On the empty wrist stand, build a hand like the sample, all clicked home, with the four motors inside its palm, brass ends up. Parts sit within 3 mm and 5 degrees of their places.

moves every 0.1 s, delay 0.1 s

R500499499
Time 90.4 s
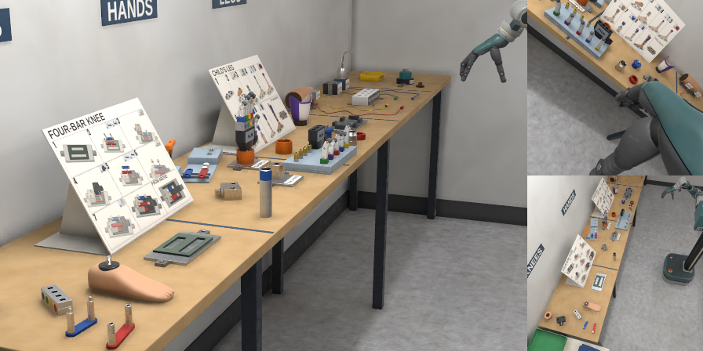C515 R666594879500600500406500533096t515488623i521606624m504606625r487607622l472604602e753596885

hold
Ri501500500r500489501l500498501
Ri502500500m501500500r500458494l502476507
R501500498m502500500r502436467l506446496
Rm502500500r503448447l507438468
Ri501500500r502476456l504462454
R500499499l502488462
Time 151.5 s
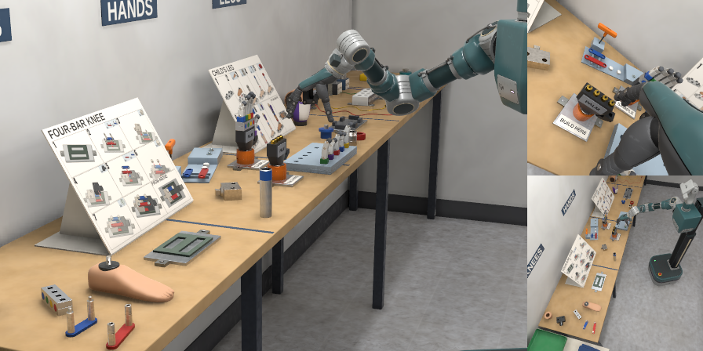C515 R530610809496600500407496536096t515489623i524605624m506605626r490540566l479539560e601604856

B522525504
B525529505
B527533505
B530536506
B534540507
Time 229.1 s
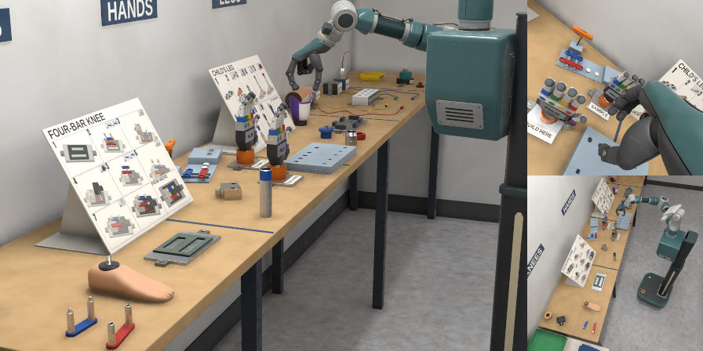C515 R528591829500600500407500536043t515518624i524576626m506575626r490541565l478539559e631564824

hold
hold
hold
hold
hold
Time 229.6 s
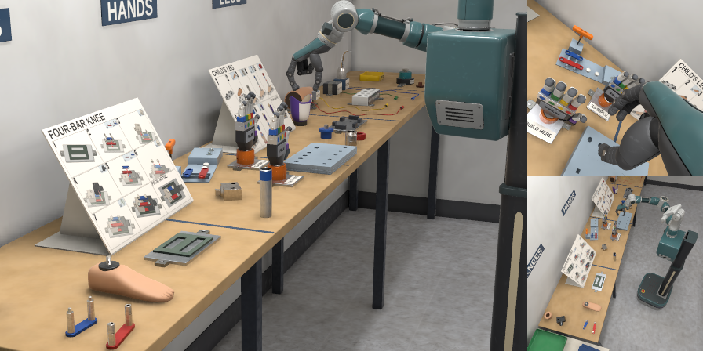C515 R529591829500600500407500537043t515518624i524576626m506575626r490540566l478539559e631564824

hold
hold
hold
hold
hold
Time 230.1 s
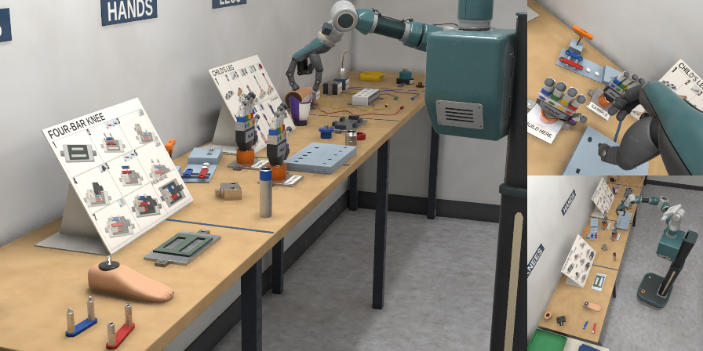C515 R529591829500600500407500537043t515518624i524576626m506575626r490540566l478539559e631564824

done
